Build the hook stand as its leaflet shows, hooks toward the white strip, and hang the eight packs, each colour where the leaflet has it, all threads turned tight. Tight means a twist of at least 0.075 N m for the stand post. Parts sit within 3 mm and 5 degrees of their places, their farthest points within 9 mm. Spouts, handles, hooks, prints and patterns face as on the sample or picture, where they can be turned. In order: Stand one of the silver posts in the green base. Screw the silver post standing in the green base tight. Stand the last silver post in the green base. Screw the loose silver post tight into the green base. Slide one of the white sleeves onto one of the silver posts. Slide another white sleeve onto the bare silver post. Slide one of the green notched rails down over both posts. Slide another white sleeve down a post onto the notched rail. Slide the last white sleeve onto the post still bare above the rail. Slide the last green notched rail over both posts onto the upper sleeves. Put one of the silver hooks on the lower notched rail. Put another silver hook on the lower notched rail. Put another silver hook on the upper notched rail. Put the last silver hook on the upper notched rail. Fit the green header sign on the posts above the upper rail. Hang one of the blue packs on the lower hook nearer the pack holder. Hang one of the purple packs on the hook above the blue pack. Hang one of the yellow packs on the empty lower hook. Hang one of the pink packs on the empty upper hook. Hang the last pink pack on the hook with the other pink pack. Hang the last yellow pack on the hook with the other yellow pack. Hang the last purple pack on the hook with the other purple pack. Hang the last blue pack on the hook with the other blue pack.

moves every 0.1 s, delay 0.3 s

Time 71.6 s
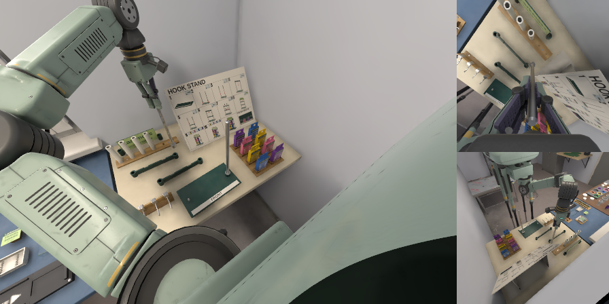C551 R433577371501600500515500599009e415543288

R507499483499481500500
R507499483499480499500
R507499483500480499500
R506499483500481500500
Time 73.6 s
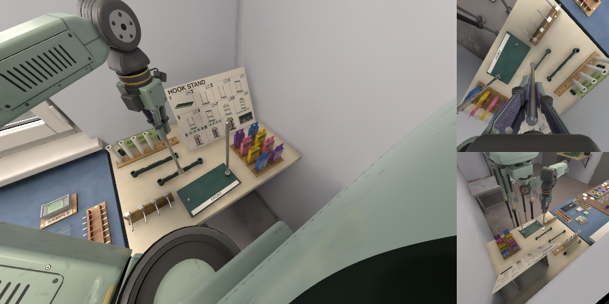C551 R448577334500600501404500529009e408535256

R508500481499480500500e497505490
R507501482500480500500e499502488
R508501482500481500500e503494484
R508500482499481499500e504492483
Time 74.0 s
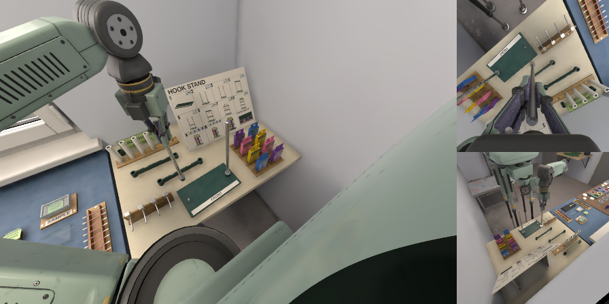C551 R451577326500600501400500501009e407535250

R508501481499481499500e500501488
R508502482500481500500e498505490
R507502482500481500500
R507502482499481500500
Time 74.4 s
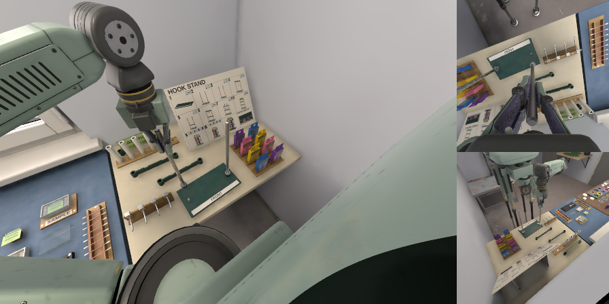C551 R455577318500600500404500472009e408534244

R507503485499484499500e501501490
R505504490500488499500e495511498
R502503495500494500500e495510501
hold
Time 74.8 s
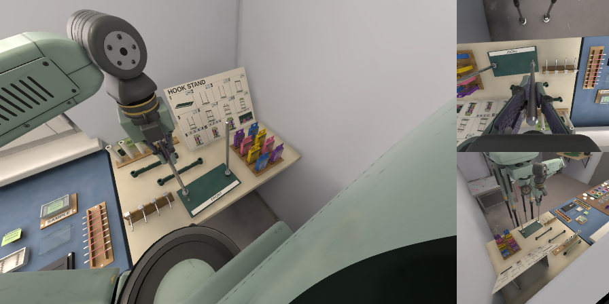C551 R458578311499600500415500447009e408534238

hold
R500499500
hold
R500502500
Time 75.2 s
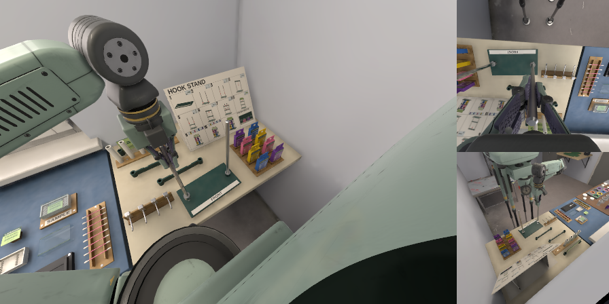C551 R459579309500600500420500441009e407537237

R500504500
R500504499
hold
hold
hold
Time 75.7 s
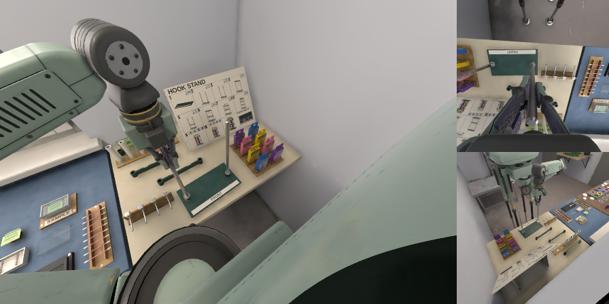C551 R459580309500600500419500441009e407537237

hold
R500500501
R500502501499500499500
R500504501
R500505500
R500505500
R499505500
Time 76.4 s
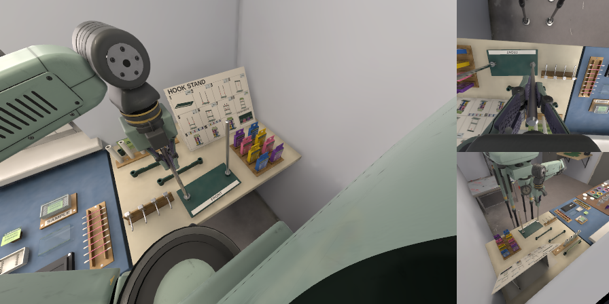C551 R459581309500600500419500441009e407537237

R499505500
R500505500
hold
R500500500
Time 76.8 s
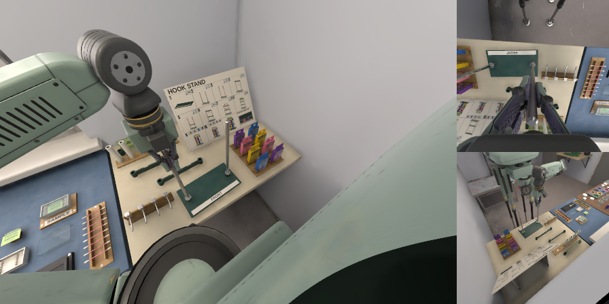C551 R459583309501600499419500441009e406538237

hold
hold
hold
hold
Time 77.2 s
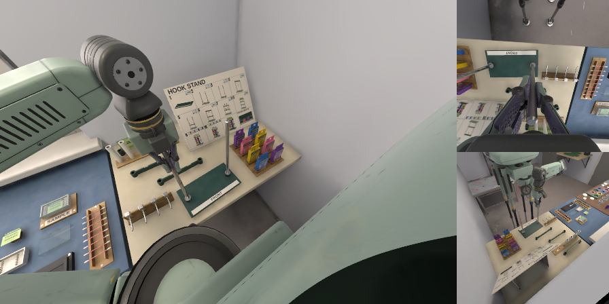C551 R459584309501600499419500441009e406539237

hold
R500500500500503500500
R499500501500522500500
R499500501500543500500
R499500501500554500500e491521515
R500500501500556500500e496508506
R500500501500555500500e500499500
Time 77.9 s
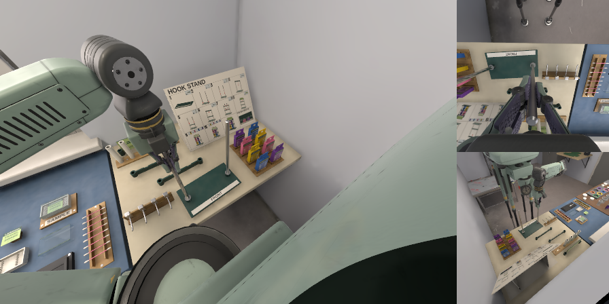C551 R459584309501600499413500451009e405541239

R499500501500556500500e500500501
R499500501500555500500e498504502
R500500501500555500500e499501501
R500500500500555500500e501497498
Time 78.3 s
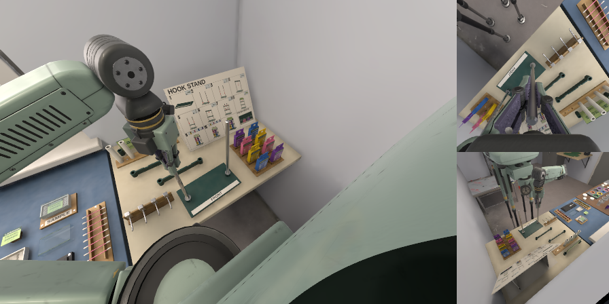C551 R459584309500600499404500529009e403546243

R500500500500556500500e501497498
R500500500500556500500e499503502
R500500501500555500500e499502501
R500500500500556500500e500500500
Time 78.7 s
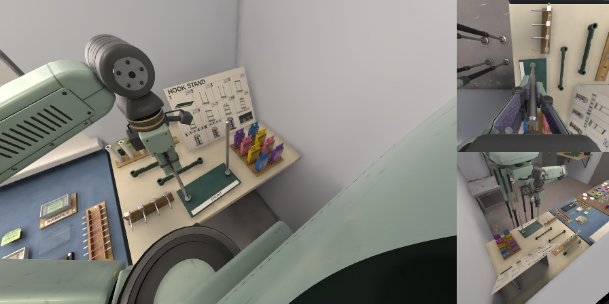C551 R459584309500600499454500589009e403546243

R500500500500555500500e500499498
R499500500500555500500e500501500
R499500500500555500500e501499498
R500500500500554500500e500501500
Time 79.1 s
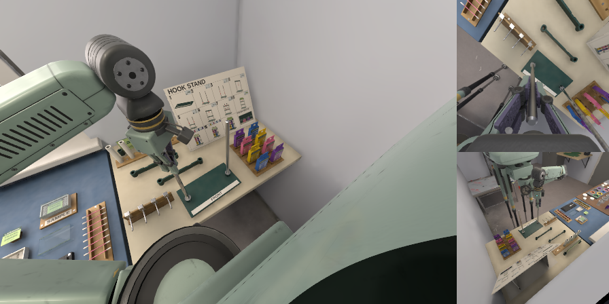C551 R459584309499600500534500594009e402547243

R500500500500553500500e499502501
R499500500500542500500e498505503
R499500500500527500500e499502500
R499500500500520500500e501498498
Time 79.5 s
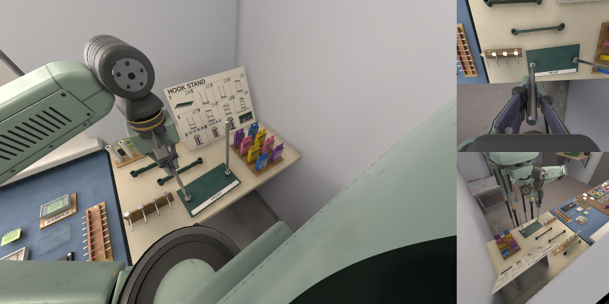C551 R459584309500600500591500541009e402547243

R499500500500518500500
R499500501500518500500e498506504
R499500501500517500500
R499500500500510500500
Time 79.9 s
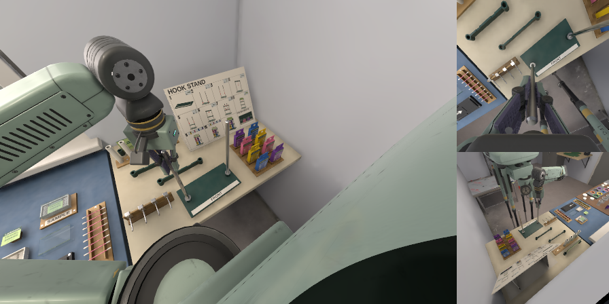C551 R459584309500600500600500494009e402547243

hold
hold
R500500500500500500500
hold
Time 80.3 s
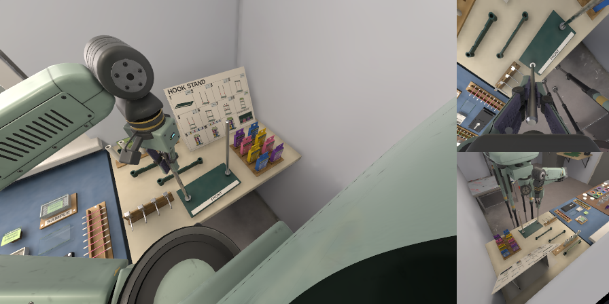C551 R459584309500600500596500472009e401550245

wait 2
R499500500500499500510
R499500500499496500509
R500500501499477500500
R500500501500456500500e511471481
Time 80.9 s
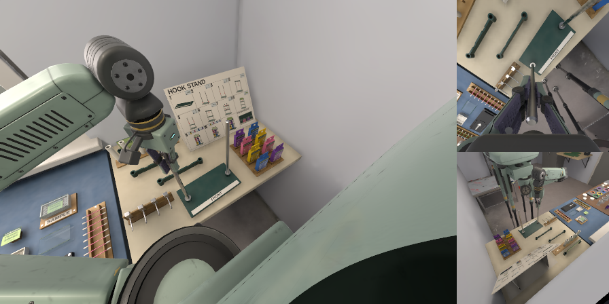C551 R459584309500600500596500471009e401550245

R500500500500445500500
R500499500500444500500e512475484
R500500501500444500500e506489493
R500500500500444500500e500500498
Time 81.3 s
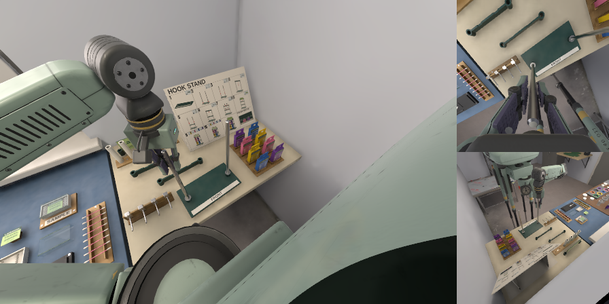C551 R459584309500600500599500515018e403544241

R500500500501443500500e500500498
R500500500501443500500e500500499
R499500500500442500500e501498499
R499500500500443500500e500500500
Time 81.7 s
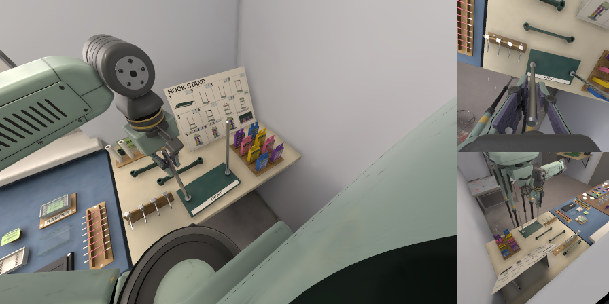C551 R459584309500600500556500583018e407537237

R500500500500444500500e499502501
R500500500500443500500e500500500
R500500500500443500500e500501500
R500500500500444500500e501498498
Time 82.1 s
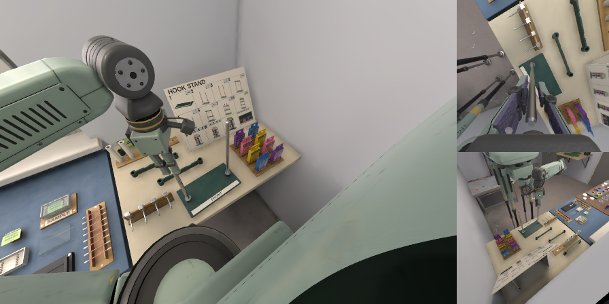C551 R459584309500600500476500597018e407537237

R500500500500444500500e500499499
R499500499500442500500e501498498
R500500499500443500500e500500499
R500500499500443500500e499502500
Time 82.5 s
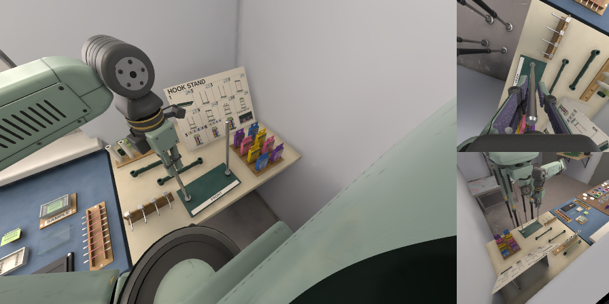C551 R459584309500600500412500548018e407537236

R500500500500443500500e498504502
R500500500500444500500e500501500
R501500500500442500500e500500501
R501500500500442500500e501498499
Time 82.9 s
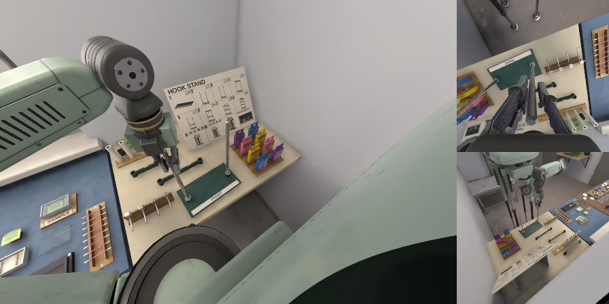C551 R459584309500600500405500467018e407537236

R500500500500444500500e500499499
R500500500500443500500e501498499
R500500500500443500500e501498499
R500500500500447500500e506490494
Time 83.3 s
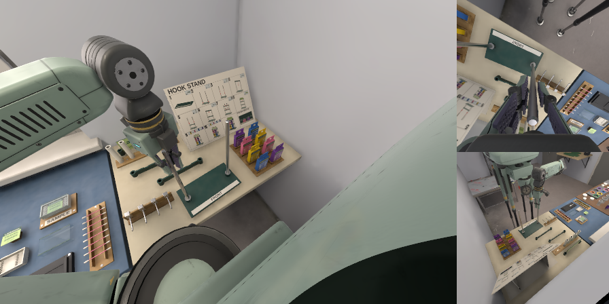C551 R459584309500600500461500408018e407537236

R500500500500465500500
hold
hold
R500500500500500500482
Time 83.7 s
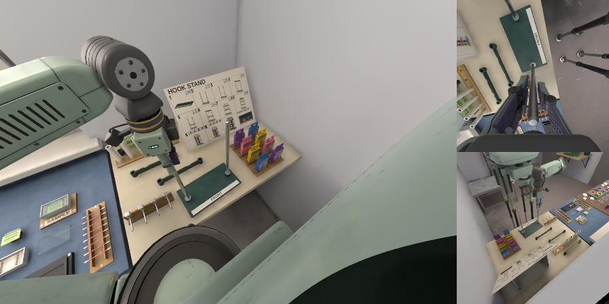C551 R459584309500600500536500407018e408535235

hold
hold
hold
hold
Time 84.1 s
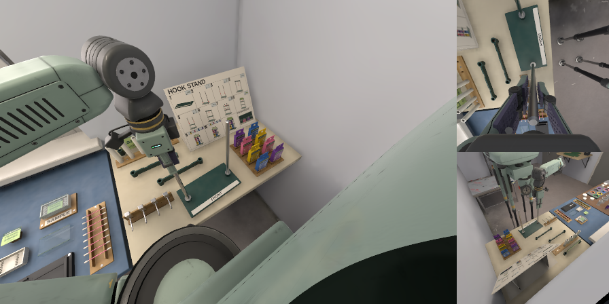C551 R459584309500600500541500409014e409533234

hold
hold
hold
hold
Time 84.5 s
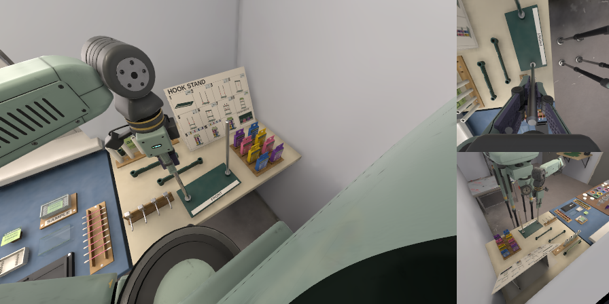C551 R459584309500600500541500409010e409533234

hold
R500500500500523500500
R500500500500546500500e482532519
R499500501500557500500
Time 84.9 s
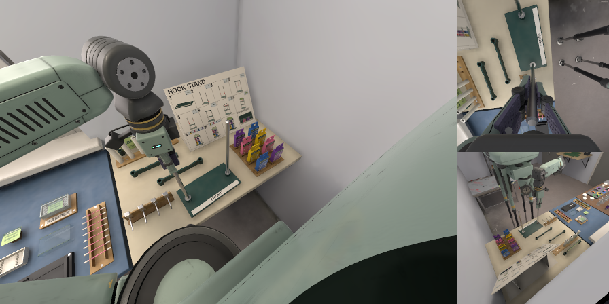C551 R459584309500600500541500409009e409533234

R499500500500556500500e488528518
R499500500500557500500e496511507
R499500501500556500500e499503502
R499500500500555500500e501499500
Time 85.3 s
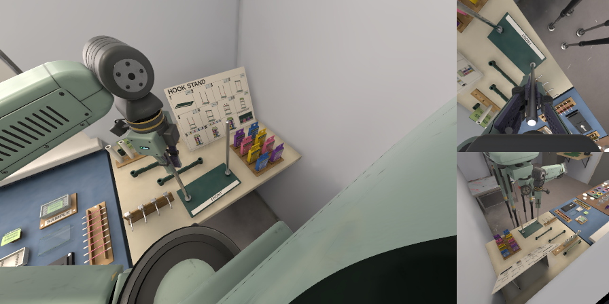C551 R459584309500600500479500402009e404543240

R500500500500557500500e500500501
R500500500500556500500e500499500
R500500501500557500500e501497499
R499500501500557500500e501498499
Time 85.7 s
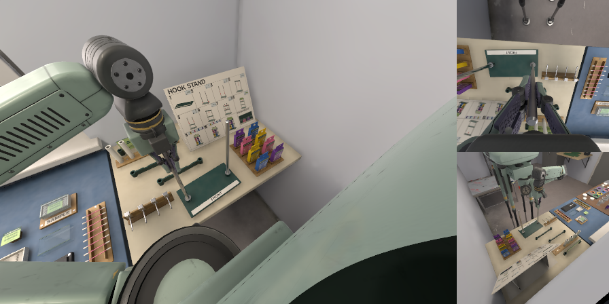C551 R459584309500600500414500449009e402547242

R499500500500556500500e499503502
R500500500500557500500e499502502
R500500500500557500500e500500501
R500500500500557500500e500499500
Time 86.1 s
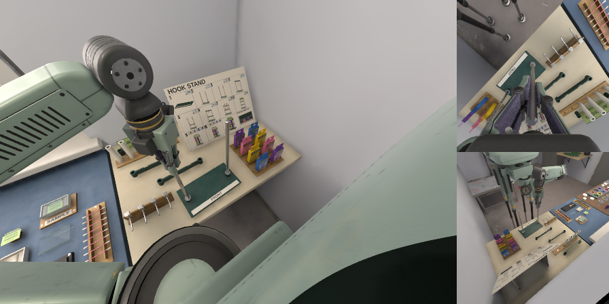C551 R459584309500600500404500528009e403546242

R500500500500556500500e501497499
R500500500500558500500e500499499
R500500500501558500500e499504502
R500500500500556500500e499502501
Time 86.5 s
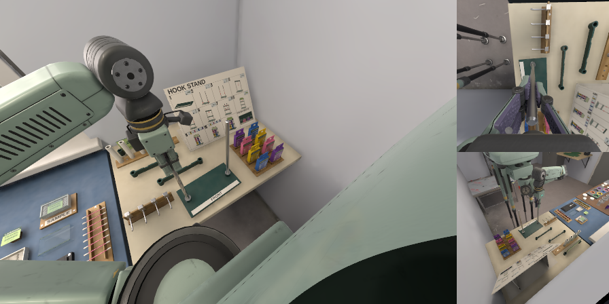C551 R459585309500600500456501590009e402547243

R500500500500557500500e500500500
R500500500500556500500e500499499
R499500500500556500500e501497498
R499500500500557500500e500499499
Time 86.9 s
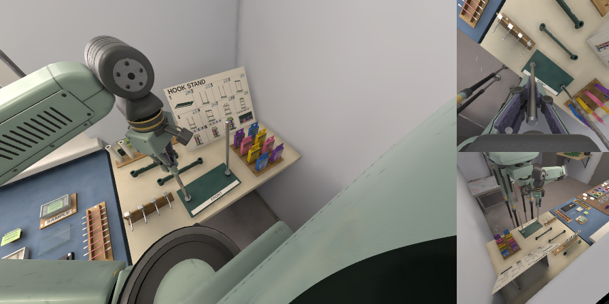C551 R459584309500600500537500593009e402547243

R500500500501558500500e499504502
R500500500500557500500e497507505
R499500500500552500500e497509505
R499500500500533500500e498505502
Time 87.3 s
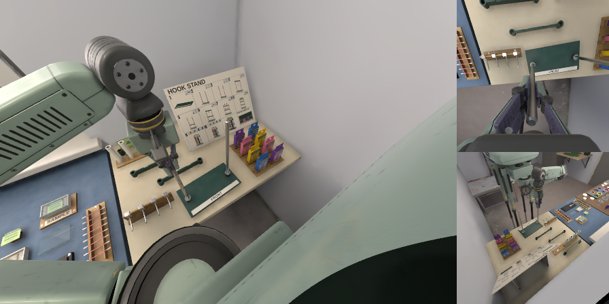C551 R459584309500600500594500535009e402546243

R499500500500512500500
hold
hold
R499500501500499500510
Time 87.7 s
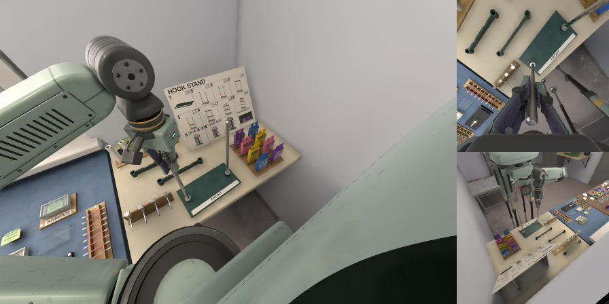C551 R459585309500600500597500476009e402549244

R500500500500499500509
R500500500
hold
R500500500500496500500
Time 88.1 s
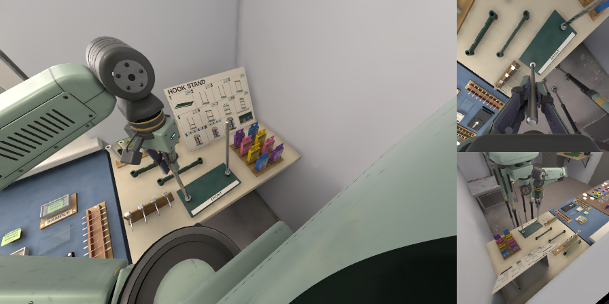C551 R459585309500600500597500475013e401549245

R500500500500477500500
R500500500500456500500e512471480
R500499500500446500500
R500499500500443500500e511477485
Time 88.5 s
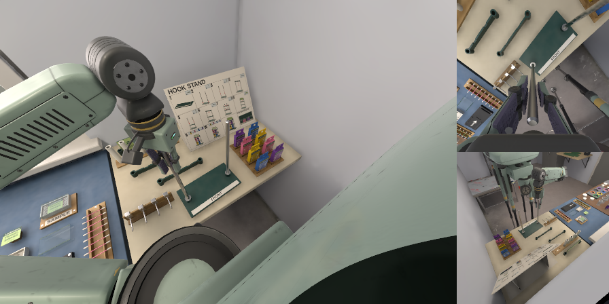C551 R459585309500600500598500481018e402549244

R500500501501444500500e503494495
R500501501501443500500e500500498
R499500500500444500500e499502500
R499500500500443500500e501498499
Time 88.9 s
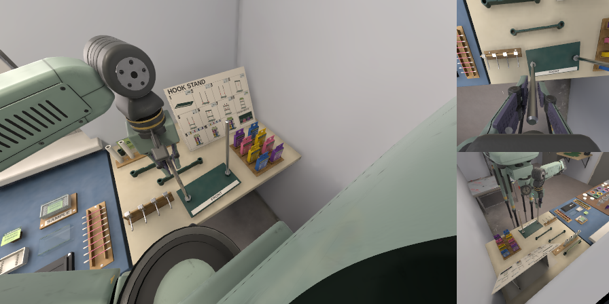C551 R459584309500600500583500556018e407538237

R500500500500443500500e500499499
R500500500500443500500e500499499
R500500500500445500500e499501499
R499500500500444500500e499502500
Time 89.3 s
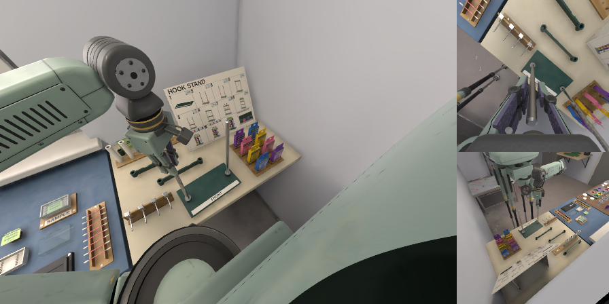C551 R459584309500600500514500599018e407537237

R500500500500444500500e499501499
R500500500500442500500e499502500
R500500499500443500500e501499498
R500500500500444500500e500499498
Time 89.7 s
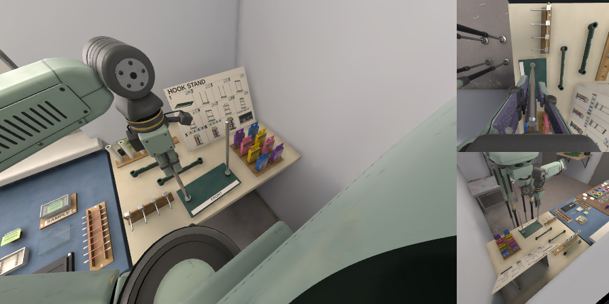C551 R459584309500600500437500578018e407537237

R500500500500444500500e501498499
R500500500500442500500e500500500
R500500499500444500500e499502500
R500500499500444500500e500501500
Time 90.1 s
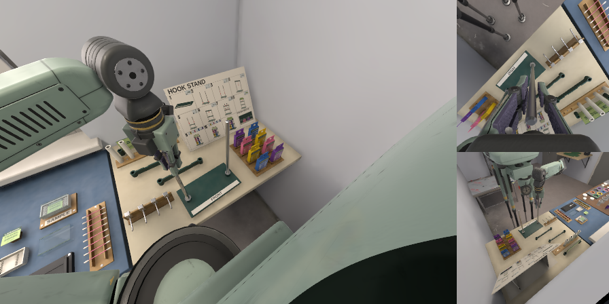C551 R459584309500600500400500506018e407537236

R500500500500443500500e500501501
R500500500500444500500e502497499
R501500500500444500500e501498500
R501500499500443500500e501498500
